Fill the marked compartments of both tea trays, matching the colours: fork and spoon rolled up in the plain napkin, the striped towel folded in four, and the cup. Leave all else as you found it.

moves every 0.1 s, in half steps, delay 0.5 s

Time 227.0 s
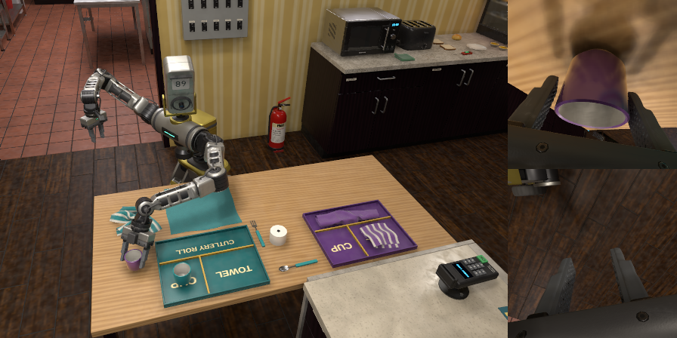C536 R326756648500600500447500415040e317711719 L398791491479585452592500460072e472738554

hold
hold
hold
L500500500500500500496
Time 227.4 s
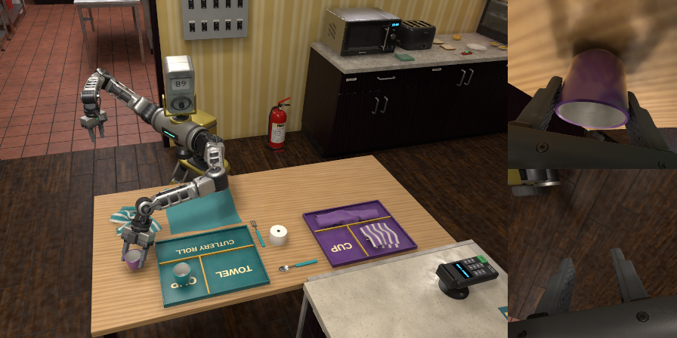C536 R326756648500600500447500415040e317711719 L398791491479585452592500460063e472738554

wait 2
L500494500
L500486500
L499472498
L499462498
L500456500e500478504
L501456502
L500454500
L500454500
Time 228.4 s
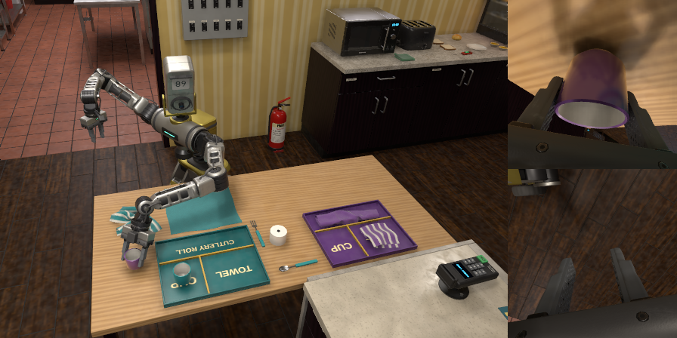C536 R326756648500600500447500415040e317711719 L398789491479585452592500460063e472737554

L500454500
L503456501498498501500
L515464503498496501500
L533470506500494500500
